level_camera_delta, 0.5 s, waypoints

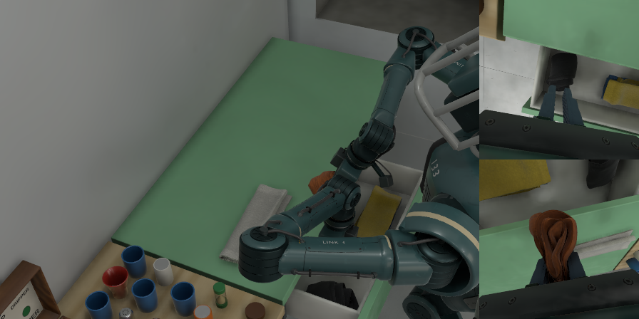R 116 1301 1262, -45 88 13, -40 -7 -91, 24. L 99 1351 1086, -11 99 -4, 45 8 89, 14. Base. Camera 2174, -6 68 73, 100 8 0

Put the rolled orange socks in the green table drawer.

R524549424491499502498 L479468476506501499500 B500500500
